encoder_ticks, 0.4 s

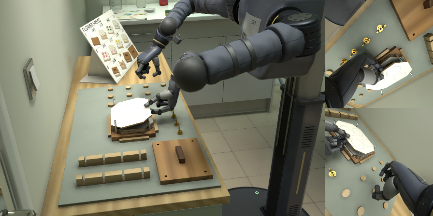R joints 75 70 -90 133 47 -59 55, 446 -215 101, 0 0 -100, 95 32 0, 18, tips 17 24 107, 17 70 108, 6 43 74, -10 40 66, -21 39 60. L joints 79 11 -107 115 38 -91 -71, 476 -5 76, 96 -1 -28, 28 -4 96, 3, tips 14 -37 125, 24 -56 126, 6 -55 126, -11 -43 56, -22 -42 51. Torso joints 710. Base. Camera 593 1087 635, -13 -88 -46, -99 16 -3
2900,2847,1028,3557,2585,1380,2669,18,17,24,107,17,70,108,6,43,74,-10,40,66,-21,39,60,2948,2177,833,3359,2475,1011,1242,3,14,-37,125,24,-56,126,6,-55,126,-11,-43,56,-22,-42,51,710,0,0,2048

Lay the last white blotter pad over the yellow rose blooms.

2900,2846,1028,3557,2586,1380,2668,18,16,24,106,17,68,107,6,44,74,-10,41,65,-21,39,60,2948,2177,833,3358,2476,1012,1241,15,14,-32,125,24,-61,125,6,-63,125,-11,-41,60,-22,-41,54,710,0,0,2048
